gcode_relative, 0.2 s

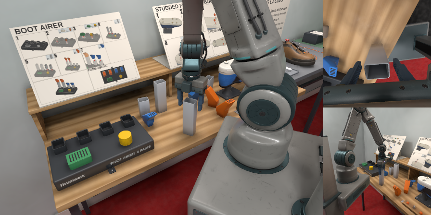R 326 -163 141, 0 1 -100, -100 7 0, 72. Base. Camera 80 495 603, 41 -72 -56, -88 -46 -5

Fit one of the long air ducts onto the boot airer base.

G91 G1 X0.2 Y-0.6 Z-10.9
